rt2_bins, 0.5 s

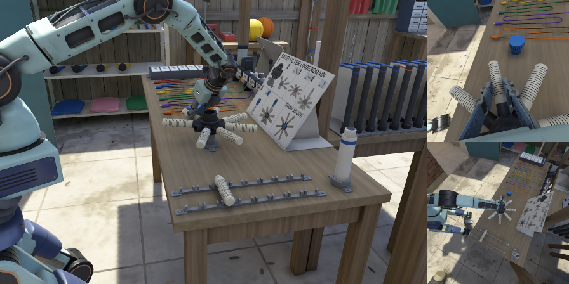R 661 146 84, 6 62 -78, 100 -9 0, 26. Base. Camera -92 -804 534, 60 68 -42, 75 -66 2

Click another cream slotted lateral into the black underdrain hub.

0 128 128 128 129 128 129 179 128 128 128
